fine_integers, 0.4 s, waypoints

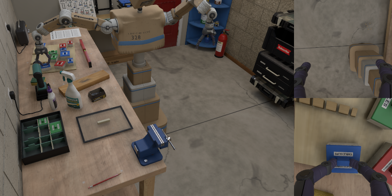R -72 -781 938, 0 0 -100, -6 100 0, 21, tips 0 -19 146, 0 19 146. L 440 356 1148, 0 0 -100, 0 -100 0, 126, tips 0 75 146, 0 -74 147. Base. Camera 1779 -687 1965, -71 31 -63, 38 92 2
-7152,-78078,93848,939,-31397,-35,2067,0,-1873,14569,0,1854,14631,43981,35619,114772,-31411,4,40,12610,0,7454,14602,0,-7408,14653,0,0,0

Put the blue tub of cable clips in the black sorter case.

-7142,-78121,95446,803,-31415,-21,463,0,479,13490,0,-1425,12941,43970,35645,114793,-31436,5,41,12610,0,7454,14602,0,-7408,14653,-72,-3,-1
